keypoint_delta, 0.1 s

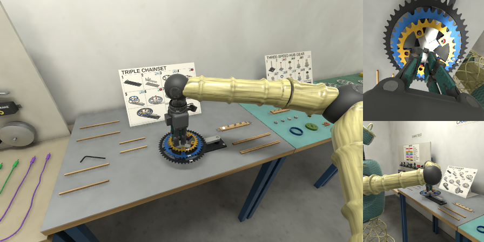R -11 447 482, 1 100 1, 34 1 -94, 15. Base. Camera 1383, 0 59 81, 100 0 0

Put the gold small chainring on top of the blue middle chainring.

R499501500506500487496499515 B500500500
